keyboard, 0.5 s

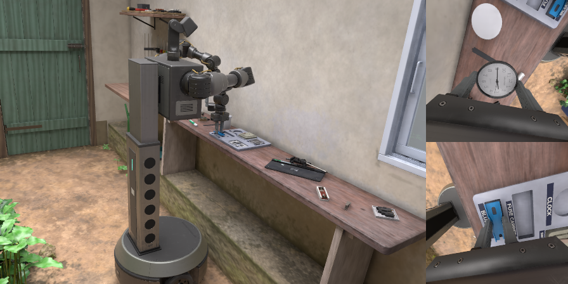R 76 669 2109, 0 100 -1, 85 0 52, 23. L 24 557 2358, 0 100 0, -74 0 -67, 82. Base. Camera 1516, 2 33 94, 100 -6 0

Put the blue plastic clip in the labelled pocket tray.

R> d1 f8 x5 L> x6
